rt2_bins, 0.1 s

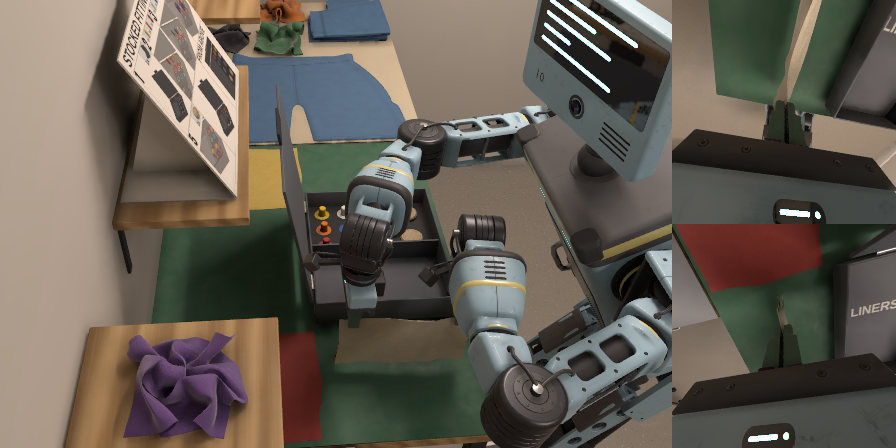R 550 94 148, 4 0 -100, -1 -100 0, 2. L 351 101 146, 1 0 -100, -1 -100 0, 2. Base. Camera 701 902 1126, -10 -73 -67, -99 10 3

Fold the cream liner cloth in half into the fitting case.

0 128 121 128 128 128 128 248 129 122 128 128 128 128 248 128 128 128
